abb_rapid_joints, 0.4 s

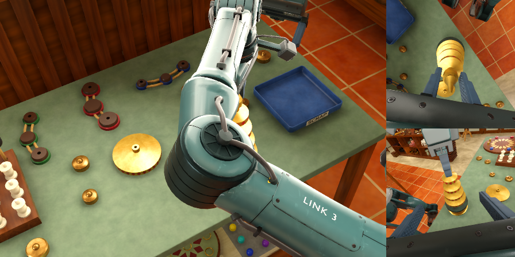R joints 59 58 -44 98 -52 79 -59, 450 -178 287, -6 86 -50, 100 7 0, 110. L joints 111 8 -98 84 111 -87 81, 441 -32 264, 0 0 -100, -11 99 0, 35. Torso joints 380. Base. Camera 195 504 891, 35 -54 -77, -87 -49 -5
T_ROB_R: MoveAbsJ [58.7,58.1,-44.4,97.6,-52.2,78.8,-59.4], vmax, fine, tool0;
T_ROB_R: g_MoveTo 110.0;
T_ROB_L: MoveAbsJ [110.7,7.8,-98.5,84.0,111.0,-87.1,80.6], vmax, fine, tool0;
T_ROB_L: g_MoveTo 35.0;
Set_torso [379.6];
Set_base [0.0,0.0,0.0];

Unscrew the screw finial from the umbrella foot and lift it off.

T_ROB_R: MoveAbsJ [58.8,58.1,-44.4,97.6,-52.2,78.8,-59.3], vmax, fine, tool0;
T_ROB_L: MoveAbsJ [106.9,8.2,-93.8,84.0,106.8,-90.6,30.5], vmax, fine, tool0;
Set_base [0.0,-0.1,0.0];
